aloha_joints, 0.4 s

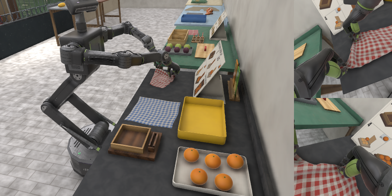R joints 82 -14 -93 38 -98 44 -155, 591 201 16, -11 17 -98, 83 55 0, 0, tips 16 30 124, 18 43 123, 6 45 63, -10 41 57, -22 41 52. L joints 85 75 -95 119 59 -52 60, 464 289 39, -1 -17 -99, -100 -3 1, 0, tips 15 -36 124, 17 -51 124, 6 -45 63, -10 -43 56, -22 -42 51. Torso joints 327. Base. Camera 785 -1296 711, -22 83 -51, 97 24 -2
[1.480, 1.313, -1.657, 2.083, 1.026, -0.912, 1.048, 0.00, 0.015, -0.036, 0.124, 0.017, -0.051, 0.124, 0.006, -0.045, 0.063, -0.010, -0.043, 0.056, -0.022, -0.042, 0.051, 1.425, -0.243, -1.619, 0.669, -1.716, 0.776, -2.708, 0.00, 0.016, 0.030, 0.124, 0.018, 0.043, 0.123, 0.006, 0.045, 0.063, -0.010, 0.041, 0.057, -0.022, 0.041, 0.052, 0.327, 0.000, 0.000, 0.000]

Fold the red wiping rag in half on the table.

[1.483, 1.313, -1.655, 2.082, 1.032, -0.915, 1.044, 0.00, 0.017, -0.051, 0.118, 0.019, -0.040, 0.119, 0.006, -0.045, 0.063, -0.010, -0.042, 0.056, -0.021, -0.041, 0.051, 1.447, -0.229, -1.618, 0.699, -1.718, 0.791, -2.683, 0.00, 0.017, 0.049, 0.118, 0.020, 0.031, 0.116, 0.006, 0.045, 0.063, -0.010, 0.044, 0.055, -0.022, 0.042, 0.051, 0.327, 0.000, 0.000, 0.000]
